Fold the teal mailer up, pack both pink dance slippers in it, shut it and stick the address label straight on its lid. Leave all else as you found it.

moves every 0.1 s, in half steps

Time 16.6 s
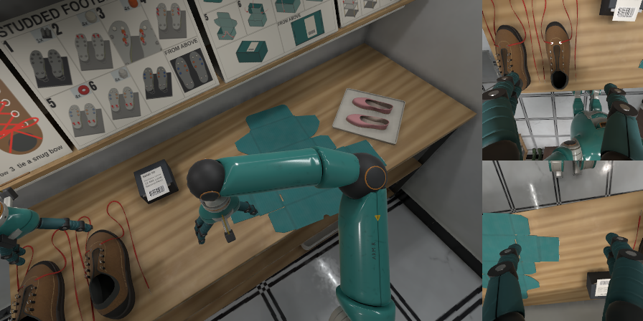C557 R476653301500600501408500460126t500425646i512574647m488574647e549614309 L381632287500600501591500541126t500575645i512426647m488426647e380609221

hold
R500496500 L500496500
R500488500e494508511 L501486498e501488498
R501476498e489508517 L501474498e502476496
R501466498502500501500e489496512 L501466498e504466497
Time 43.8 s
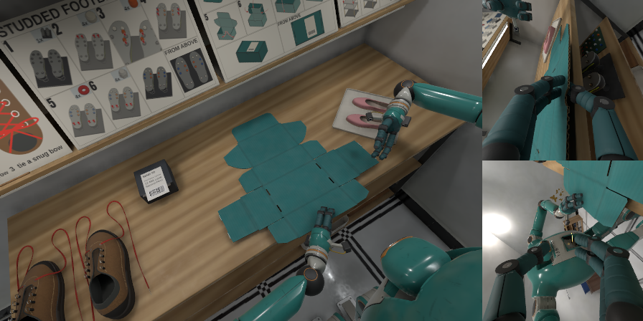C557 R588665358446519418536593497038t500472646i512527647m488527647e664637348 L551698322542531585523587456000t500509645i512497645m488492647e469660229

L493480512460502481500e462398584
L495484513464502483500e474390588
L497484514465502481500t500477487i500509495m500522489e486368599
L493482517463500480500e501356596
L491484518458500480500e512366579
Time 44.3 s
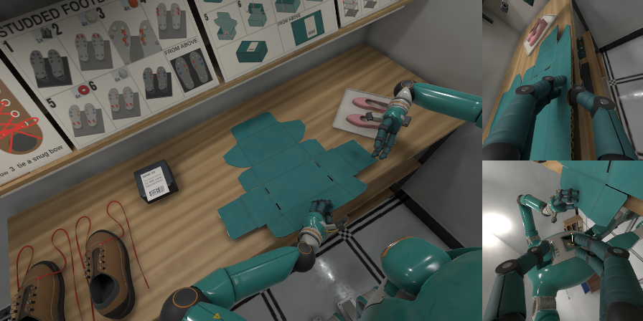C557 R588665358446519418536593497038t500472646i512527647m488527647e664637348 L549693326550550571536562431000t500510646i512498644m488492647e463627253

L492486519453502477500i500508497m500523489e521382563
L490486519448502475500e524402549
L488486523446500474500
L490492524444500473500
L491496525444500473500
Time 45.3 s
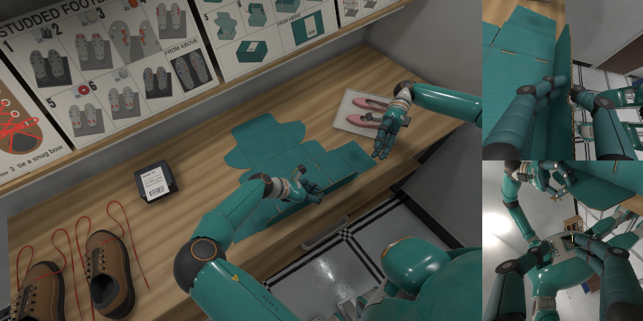C557 R588666358446519418536593497038t500472646i512527647m488527647e664637348 L544690337578561517543467416000t500510646i512499645m488491647e472617270

L495524513453500477500e538580527
L494530511455500478500t500476486i500506497m500523488e547582527
L497532505460502481500t500476487i500511494m500521490e552576525
L499532502466500484500e551566523
L500526500474500489500i500513493m500517492e547550518
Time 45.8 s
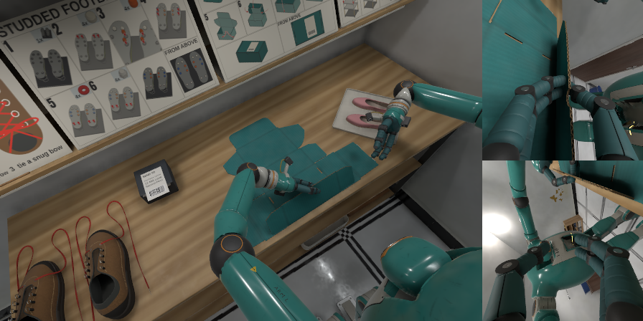C557 R588666358447519418536593497038t500472646i512527647m488527647e664637348 L541694341590544494532427439000t500510645i512497644m488494646e484636277

L503520499481502492500e538536514
L504514497e523520508
L504510497498500499500e508508502
Le503502499
hold
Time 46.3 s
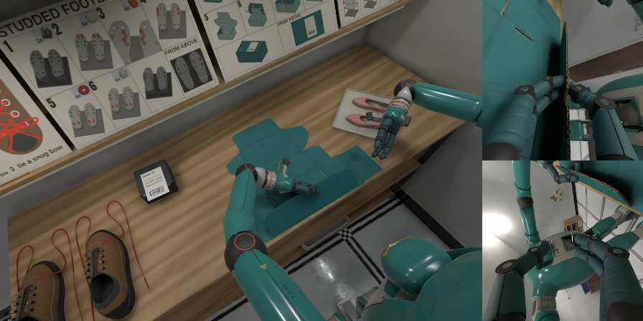C557 R588665358446519418536593498038t500472646i512527647m488527647e664637348 L541695340592539490528421446000t500510645i512497644m488495646e490640279

hold
L503498495504500502500
L505486487509500505500e460490477
L510470473514502508500e439486456
L518456462519500510500e431484443
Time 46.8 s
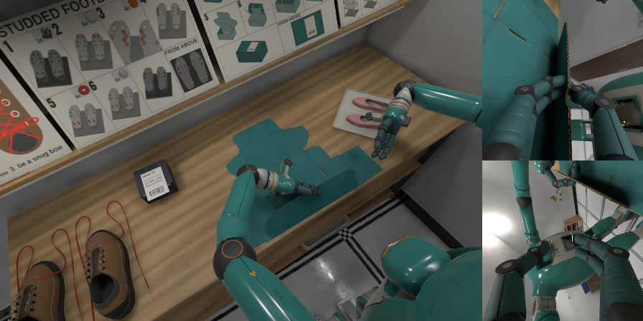C557 R588666358446519418536593497038t500472646i512527647m488527647e664637348 L543692338590543492530425441000t500510645i512497644m488493647e482639274

L523448456523500512500e435482438
L529440450526500511500
L533438443527500512500
L535434439529500513500
L536436437529502513500
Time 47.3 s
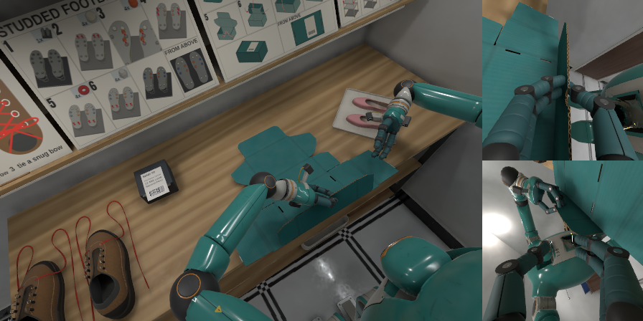C557 R588665358446519418536593497038t500472646i512527647m488527647e664637348 L551676324583555506540447425000t500510645i512497644m488493647e466628257

L537438436527502512500
R500504500 L537440436527502512500t500478488i500515492m500519491e475426471
R500514500e496500503 L536442437526502511500
R500526500 L534446441521502511500
R500540500 L527452453507500504500
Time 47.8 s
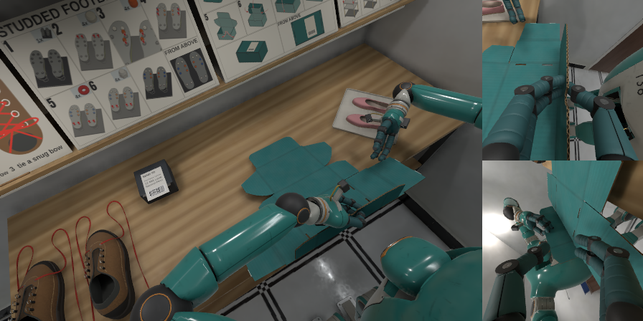C557 R587668358446519418536593498038t500472646i512527647m488527647e663637348 L560660307576562520544474414000t500510645i512497644m488494647e460607249

R501552498 L521462466493500496500
R500544500 L514470478491502495500
R500530500 L508478486493502496500
R500516500 L505488491495500497500
hold
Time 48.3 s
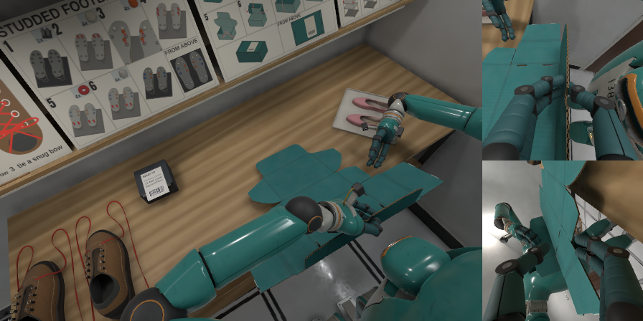C557 R588678358446518418536593497038t500472646i512527647m488527647e659642347 L564653301577561517544468416000t500510645i512497644m488494647e459603248

hold
R500500500
hold
hold
hold
R500498500
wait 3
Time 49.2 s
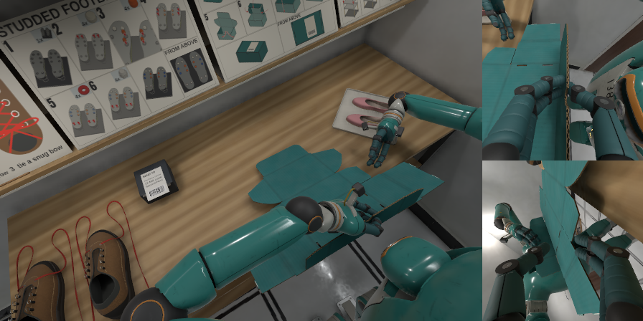C557 R588678358446519418536593497038t500472646i512527647m488527647e659642347 L564653301577561517544468416000t500510645i512497644m488494647e460603248

R496514503
R491528504
R483538502497498501500
R477542501
R470532493
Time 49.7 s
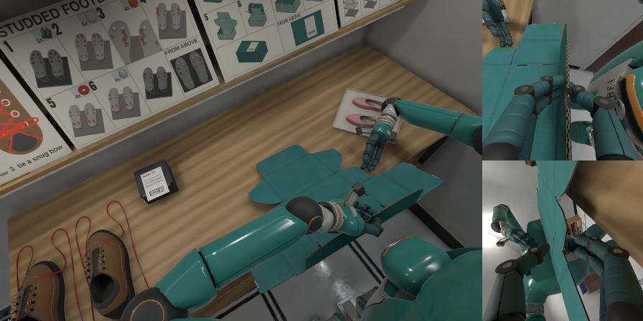C557 R584685359447517417536593497038t500472646i512527647m488527647e651647347 L564653301577561517544468416000t500510645i512497644m488494647e460603248

R466514487 L500500500
R472504485 Li500516491m500518491
R479502489
R489502494
hold
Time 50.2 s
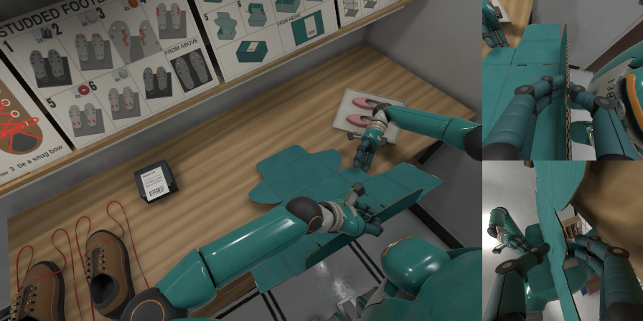C557 R578687355447518417536593497038t500472646i512527647m488527647e648648347 L564653301577561517544468416000t500510645i512497644m488494647e460603248

R500500500
hold
R498500499t500505500i500496500m500496500
R489500494i500495500m500495500
R482500491t500505500i500495500m500495500
R488500493t500505500i500495500m500495500
R495500497t500505500i500495500m500495500
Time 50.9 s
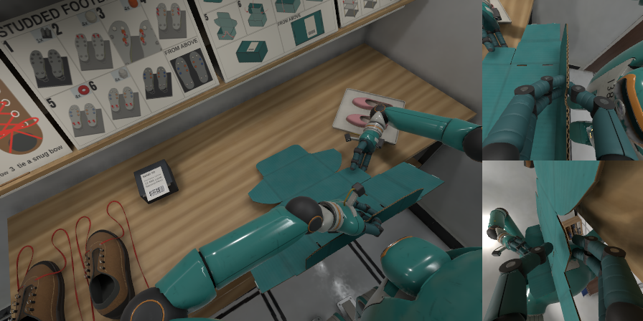C557 R575687354447518417536593497027t500477646i512522647m488522647e648649347 L564653301577561517544468416000t500510645i512497644m488494647e460603248

Rt500505500i500495500m500495500
R499496502t500505500i500495500m500495500
R494478508504502497500t500505500i500495500m500495500 L499502502504500502500
R487458516511504497500t500505500i500495500m500495500 L498502504507500504500
R489450521531504510500t500505500i500495500m500495500 L496504507513500505500
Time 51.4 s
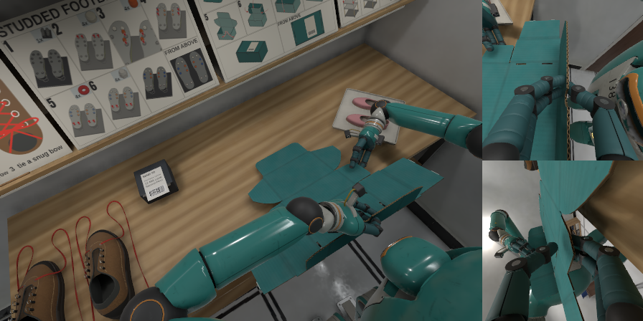C557 R573683356446521419537593500013t500485646i512515647m488515647e650646348 L564653302576562519544471415000t500510645i512497644m488494647e460602248

R490450519552502525500t500505500i500499500m500495500 L494506511517500507500
R492452516563500536500t500505500m500495500 L493506512518500509500
R496456512564498537500t500505500m500495500 L494508515518500509500
R496462512562498537500t500505500m500494500 L492510519518500509500
R495466513559496538500t500501500i500497499m500499500 L489510521518500509500
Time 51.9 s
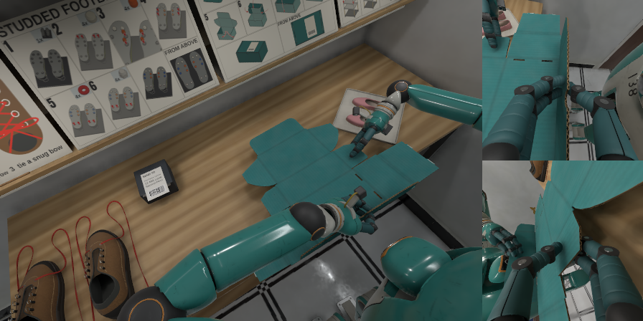C557 R571672360437542435511588546004t500491646i512516648m488509647e665638347 L562655305572563528545487412000t500510645i512497644m488494647e460600248

R493472512559494538500t500508496i500489496m500494497 L487510525518500512500e504488505
R493476512559494538500t500515491i500481493m500489494 L488510527519500510500e503490506
R495480513557492537500t500521487i500476490m500484491 L487510529521500511500
R494488515558488535500m500486492 L486512531521498511500t500479489i500518490m500516492
R489488521558486535500t500519489i500475489m500486493 L483510536521498511500
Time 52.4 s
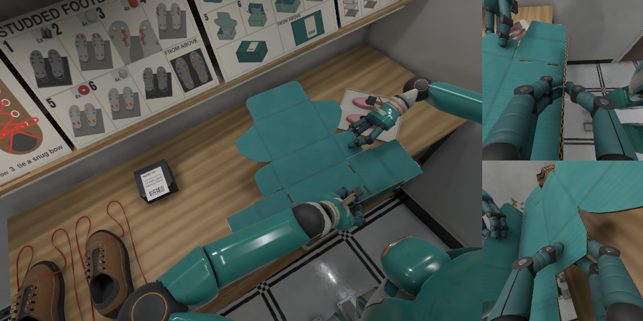C557 R569664366422546458478542588001t500494644i512518648m488505645e674638343 L558658314565564541546511412000t500510645i512496645m488495647e460600249

R487496525557484533500 L478512541524500510500
R486500526558484531500m500487493 L477512544526500511500
R486504526561484530500 L477512542525500513500i500520488m500514493
R490510519560482527500e494528490 L484510534523500512500
R495514509559482525500e500526487 L489512526524500510500
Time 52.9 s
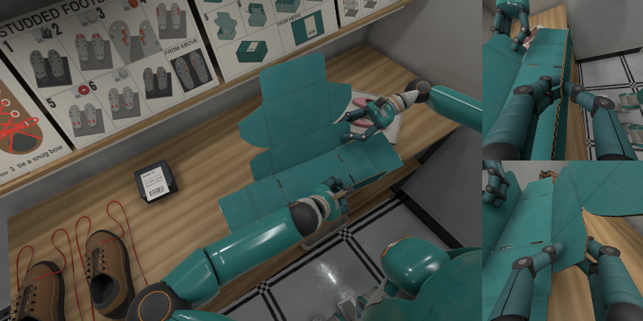C557 R565663373413540471462482591000t500494644i512517647m488504645e673646341 L552662324558561555543535416000t500510645i512494646m488497646e460607250

R496518503560484523500e503530481 L492512519524500510500
R496522498559484520500 L493512512522500510500i500522486m500512493
R500526496554488517500 L496512507520500509500
R503528490548490516500 L501516503516500508500
R503528486544492515500i500479492 L504516497514500508500
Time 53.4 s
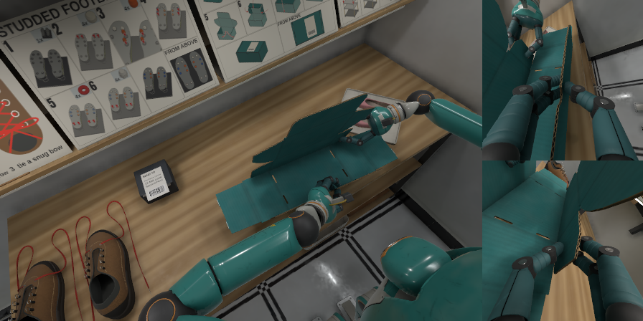C557 R565668374408534481462432563000t500494644i512515646m488504645e675655334 L550666328553555565538553424000t500510645i512494645m488496646e460618248

R504528484540496514500 L503514495515500506500
R502524488527498510500 L502510496512500504500
R499516493512498504500 L503506499
R497508501490500497500 L502504501500500500500
R497506505471504491500 L500506504495500497500
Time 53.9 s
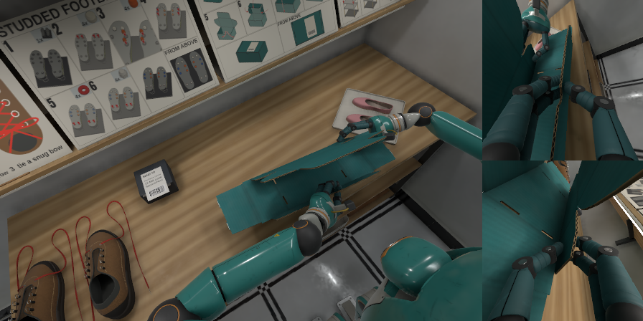C557 R566672372406530485467420550000t500494644i512513646m488504645e676660330 L551668327551552569537559428000t500509645i512494645m488496646e460625246

R494502511455510487500 L497508505488500496500
R492502514445514484500t500520489i500482493m500486493e489472528 L496510507485500494500
R492502516443514483500e487470529 L494510511484500492500
R492506516444516482500 L496512512482500491500
R489516517443516479500 L495520513480500491500
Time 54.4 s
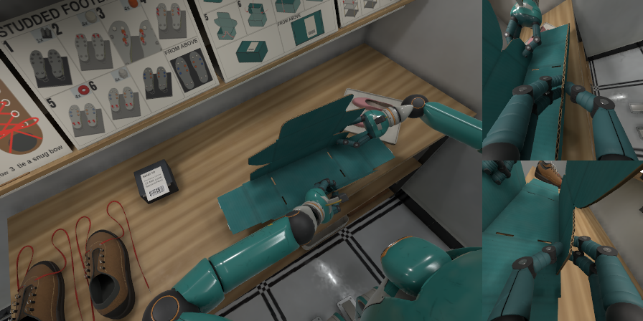C557 R564673376409535480466459584000t500494645i512512646m488505645e673654336 L550671329555557561541546421000t500509645i512495644m488496646e460619249

R488530518444518477500 L494532515476500490500e512452536
R488534518447518476500 L494538515473502488500e519440544
R490534519450518478500 L494536515473502488500e532424555
R492528514464514483500 L499530511477500488500e552400573
R496524507479508489500t500520488i500485493 L496524512484498492500e573388580
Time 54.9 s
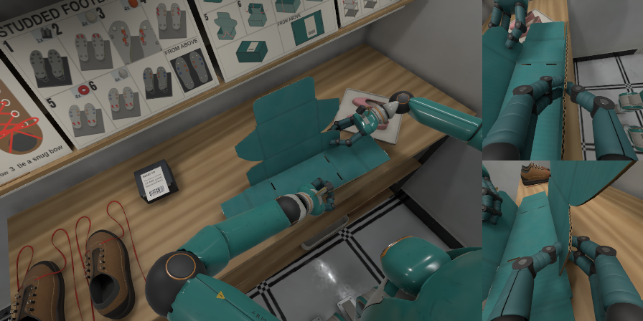C557 R561682381414544475476509597000t500494645i512511646m488505645e665651342 L549680332563562547544521413000t500509645i512496644m488495647e468600263

R497520505484506492500 L491518513485498494500
R496518507486506492500 L487516516487498495500
R495524504486506492500 L490522510483500493500
R494528503487506491500 L491530513478500490500
R495530504487508491500 L493532517474500489500t500480490i500520489m500516493e555506545
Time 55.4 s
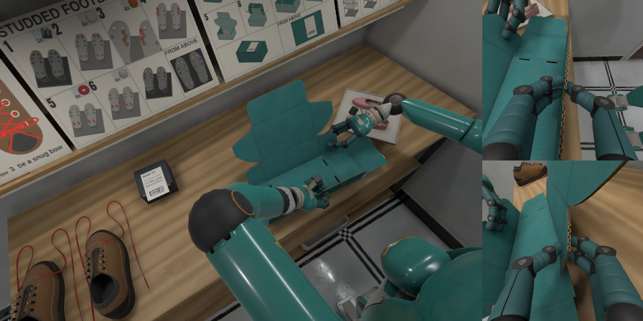C557 R560688382416547473483524596000t500494644i512511646m488506645e660651343 L546686336567563538546504411000t500509645i512496644m488494647e487585280

R498528504488506493500 L495530513476500490500e538518534
R498520504491502495500 L495524509481500492500e523520521
Ri500487494m500483492 L497512505490500497500
R497502501 L498508499
Rt500517490i500489495m500486493
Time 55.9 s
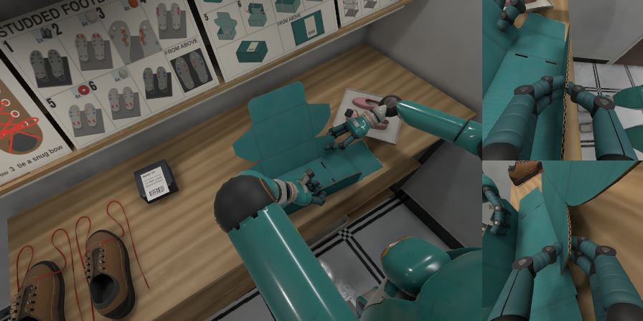C557 R560692383417549472486531594000t500494644i512510646m488506645e657651343 L545690338571564529545489412000t500510646i512497644m488494647e494588285

Rt500519489i500488494m500484492
R501498498t500516491i500489495m500487494
R507498490508494498500t500506497i500496498m500495498
R515500481519486494500t500499500i500501500m500501500
R523498469527480492500t500498500i500502500m500502500
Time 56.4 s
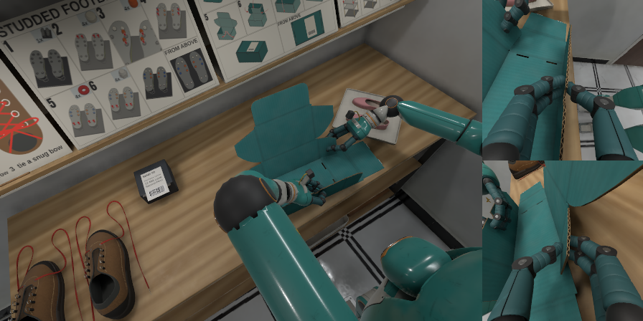C557 R561693381420553472482524595000t500493645i512512646m488508646e660651343 L545690338572564529545489412000t500510646i512497644m488495647e494588285

R529498463532476490500t500497500i500503500m500502500
R529498459532476490500t500496500i500503500m500502499
R525496457528480490500t500487501i500511500m500511500e542472497
R510494451518492492500t500479501i500520499m500518499
R491494445508502498500t500476501i500524499m500527499
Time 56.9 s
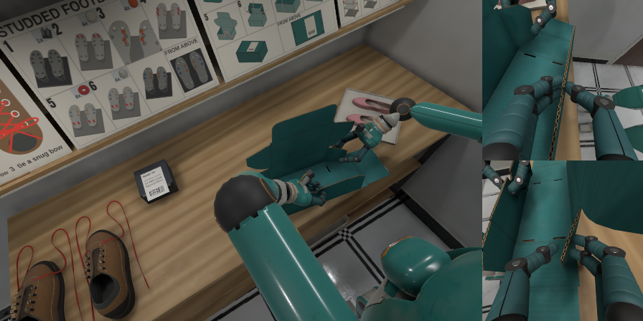C557 R568692370430567475468501595024t500481645i512526647m488519646e671644342 L545690338572564529545489412000t500510645i512496644m488495647e494588285

R472494446502508501500t500483500i500522498m500523499
R459494453500510500500i500515498m500511500
R461498475i500506499m500501501
R472504497497496501500t500501500i500497501
R509510525497484501500t500506499i500488502m500494500
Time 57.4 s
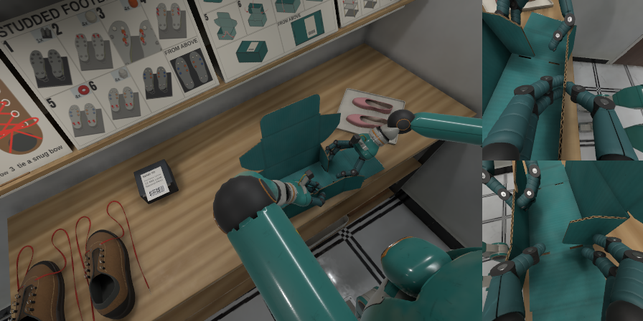C557 R561692361429567479472500596063t500465645i512552644m488537646e671645342 L545690337571564529546489412000t500510646i512496644m488496647e493588285

R552512548500474500500t500507499i500487502m500494500
R586508539501480503500t500507498i500489501m500495499
R603502512501492503500t500495501i500491501m500501501
R595500478500498500500t500493501m500503500
R576500450e577468462
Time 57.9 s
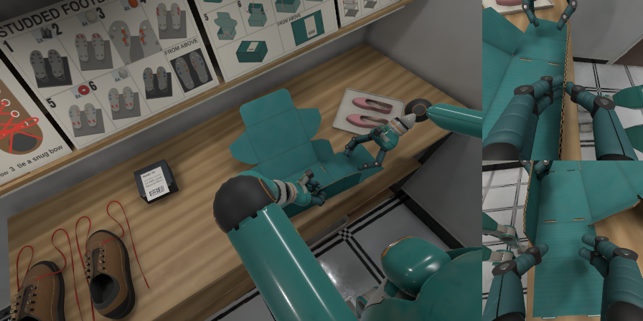C557 R583693366432567470459500591051t500467645i512536647m488533647e682643337 L545690338571564529546489412000t500510646i512496644m488496647e493588285

R557500422
R544500405 Li500521487m500513493
R531502403
R515500413
R480500440
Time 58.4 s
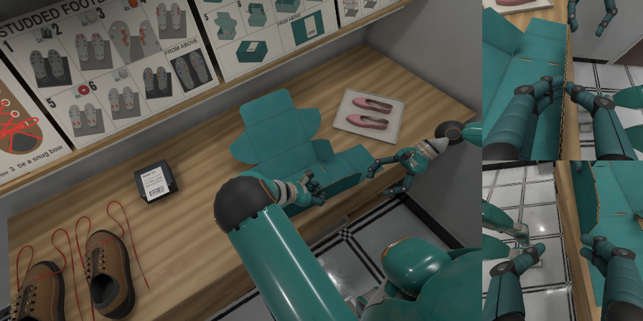C557 R594693342432567470460499592054t500464645i512535647m488535646e699634326 L545690338571564529546489412000t500510646i512496644m488496647e494588285

R448502470
R441502509
R452500543
R451500553
R441500550
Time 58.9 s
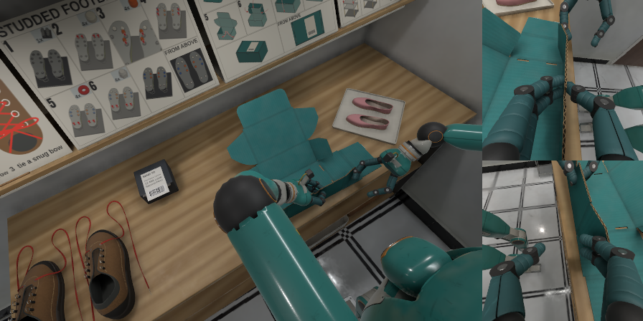C557 R580693345432567470459500591053t500464645i512533647m488535646e688641333 L545690338571564529546489412000t500510646i512497644m488495647e494588285

R429500528i500502500e437520537
R424500503
R429500471i500505500
R443500449
R465500447i500502500
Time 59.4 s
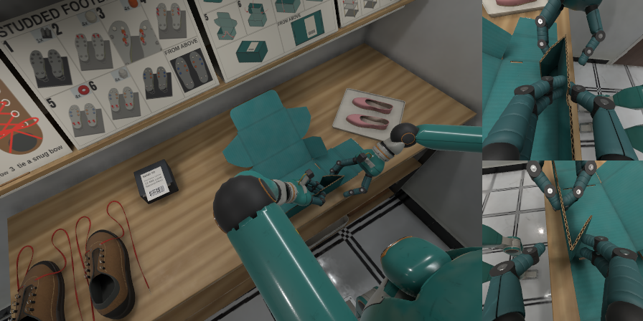C557 R562693343432567470459500591055t500464645i512537646m488535646e674646340 L545690338571564529546489412000t500511646i512498644m488495646e494588285

R485500460
R513502493i500499500
R538502527i500498500
R554502556i500497500m500496500 Lt500478489i500518489
R558502578
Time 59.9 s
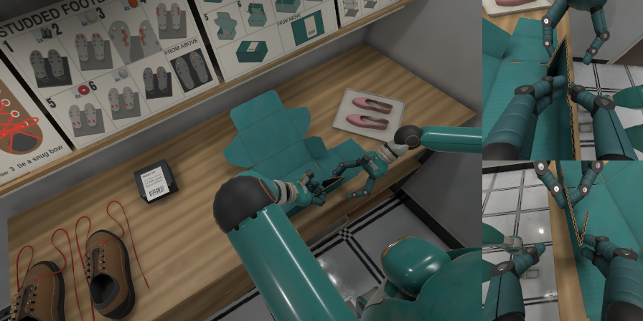C557 R567693344432567470459500591055t500464645i512537647m488536646e678645338 L545690338571564529546489412000t500511646i512498643m488495646e494588285

R552500593m500499500
R544498600
R533498590
R525498572
R514500542
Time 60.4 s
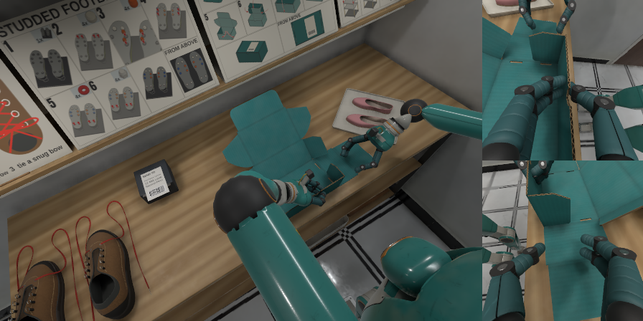C557 R578693368432566469459500591054t500464645i512535647m488535646e677644340 L545690338571564529546489412000t500511646i512498643m488495646e494588285

hold
R501502503
hold
hold
R500500500t500491501i500508501m500509501
Rt500469500i500527500m500527500
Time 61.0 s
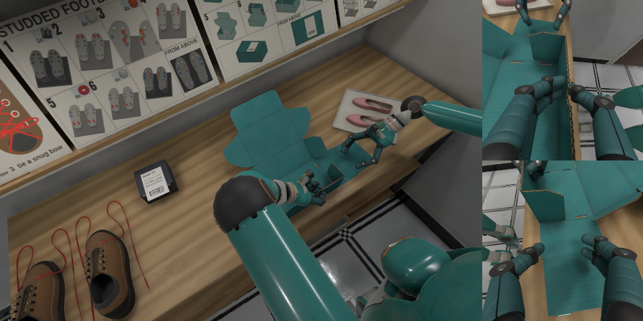C557 R579693370432567470459500591062t500460646i512539647m488539647e676644340 L545690338571564529546489412000t500511646i512498643m488495646e494588285

Rt500448490i500546494m500546494
Rt500444480i500556484m500556484
Rt500461480i500541483m500542483
Rt500480486i500526485m500525486
Rm500511492
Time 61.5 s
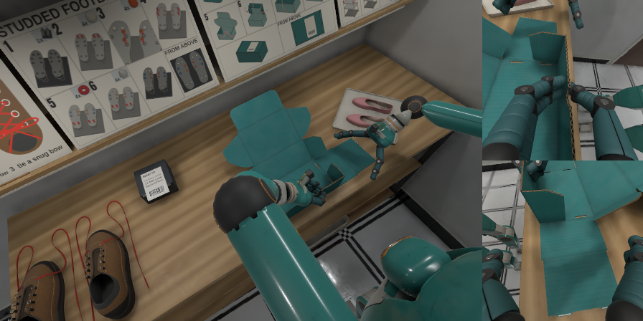C557 R579693370432567470459500591126t500402630i512599631m488599631e676644340 L545690338571564529546489412000t500511646i512498643m488495646e494588285

Rt500496496
Rt500499499i500499500m500500499
R492498507492502502500t500504503i500494503m500495503 L503508499
R480494512478506507500t500505504 L503510499e490512497
R465490520462510512500t500505504i500495502m500494503 L502512501e486516497
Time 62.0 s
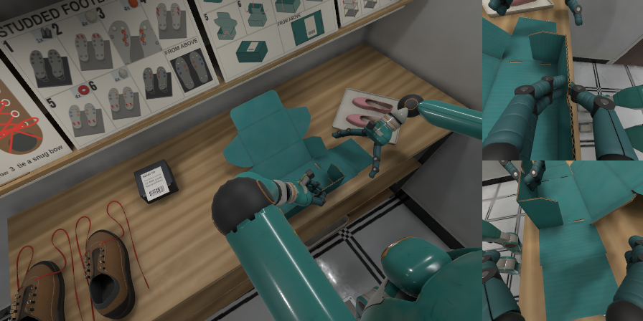C557 R576692372429561464462509592126t500403630i512596632m488597632e673645341 L545690338571564529546490412000t500511646i512498643m488495646e493588285

R453486529449514516500t500504504i500495503m500494503 L500514500e488516498
R447486531443516517500t500499500i500499500m500499500 L500516500e488518498
R446484530443516517500t500505503i500495503m500497502 Le490516497
R436490518450514512500t500501501i500499501m500499501 L501516498
R427492504461510504500t500505504i500497503m500495503 Lt500476486i500511495m500517491
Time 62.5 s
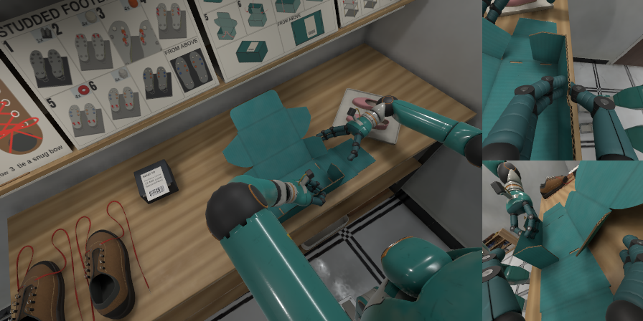C557 R559687377417529451470550581126t500407633i512592635m488592635e650653344 L545690338572563529545489412000t500511646i512498643m488495646e490590283

R425498492473504499500t500507505i500495503m500493504
R426500481485502499500t500500501i500500499m500500499
R443502474496494495500t500498498m500503498
R468500474503484495500t500496497
R495500475510472494500i500502499m500502499
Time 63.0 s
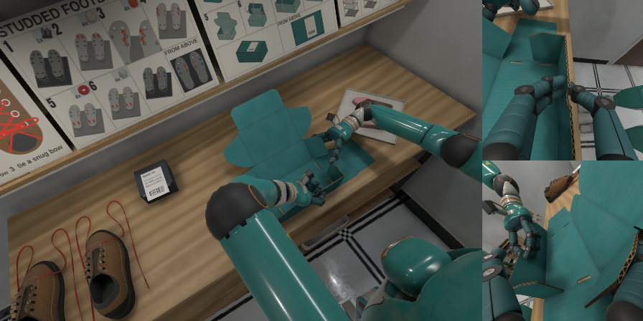C557 R545687370423528443466558574126t500407634i512591635m488592635e635653345 L545690338572563529545490412000t500510645i512497644m488495646e490590283

R520502472514462491500
R529502470518458492500
R530508473526460494500e490472515
R524520476538470502500e530486512
R515532481549482510500e567506502
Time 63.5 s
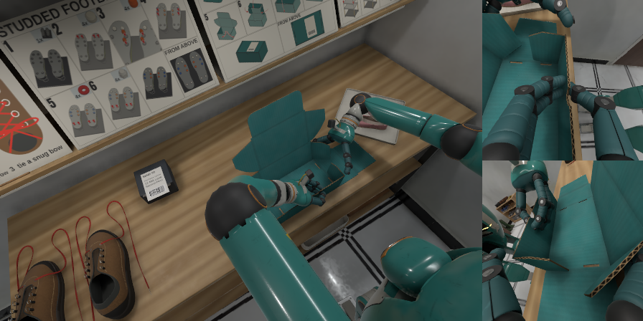C557 R553691363444548433444538574126t500407633i512593634m488592635e633646348 L545690338572563529545490412000t500510645i512497644m488495646e490590283

R509538482555490516500
R505538487555494520500i500498501
R500526491540500519500
R496510495520508518500
R497498501504512518500i500498501
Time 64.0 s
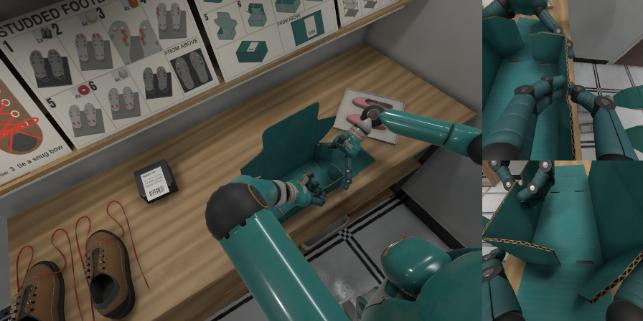C557 R553698361433558453443500582126t500407633i512592634m488592635e651652345 L545690338572563529545490412000t500510645i512497644m488495646e490590283

R504490505491514520500
R508486506490512519500i500499501
R508488506492508514500 L501516498
R504494505494504508500
hold
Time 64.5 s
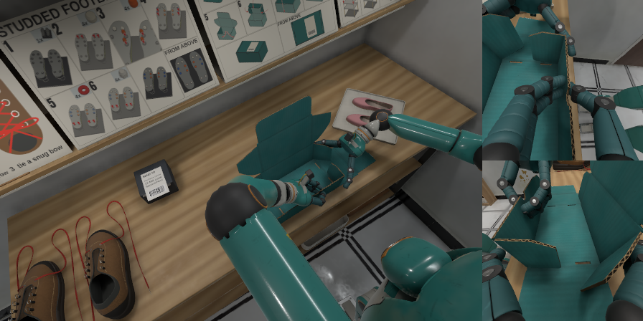C557 R554695362423545455449500586126t500407633i512592635m488592635e656656341 L545690338572563529545490412000t500510645i512497644m488495646e490590283

R502502501500500500500
R502500501
Rt500502501m500499501
Rt500510507i500499500m500490507
Rt500511508i500500499m500488508
Rt500510507i500501500m500488508
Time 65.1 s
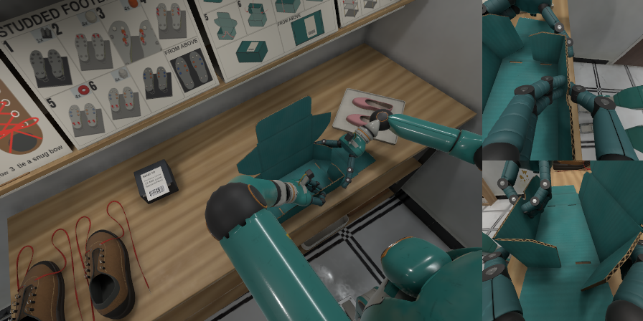C557 R554694362423545455449500586126t500414638i512592635m488585639e657656341 L545690338572563529545490412000t500510645i512497644m488495646e490590283

Rt500510507i500501500m500496503
Rt500510505m500503498
Rt500502501i500496503m500496502
R497502501t500507502i500491505m500488505
Rt500513504i500485507m500480508
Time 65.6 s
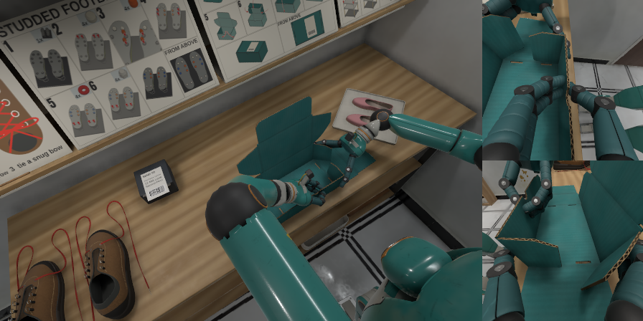C557 R555694362423545455449500586126t500420642i512591635m488584641e657656341 L545690338572563530546490412000t500510645i512497644m488495646e490590283

Rt500515505
Rt500515505i500493503
Ri500495503m500489505 Lt500477488i500514493
Rt500522507i500486507m500481507
Ri500486507m500480507
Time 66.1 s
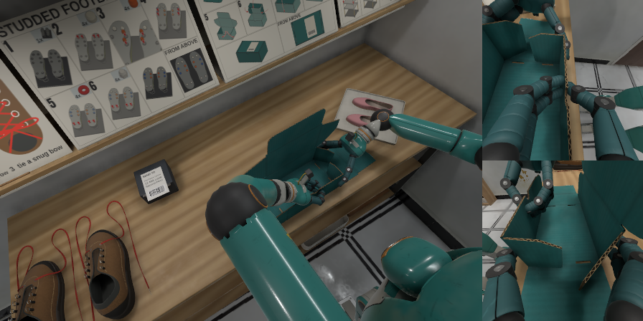C557 R555694362423545455449500586126t500426645i512577643m488576644e657656341 L545690339571563530546490412000t500509645i512496644m488495646e490590283

Rt500522506i500488506m500479507
Ri500490505m500480506
Rm500481506
Ri500489504 Lt500480490i500514494m500516492
Lt500491496i500506498m500507497
L504512493t500501500i500500501m500499500e492510498
L504508493t500502500i500498500m500498500e489510494
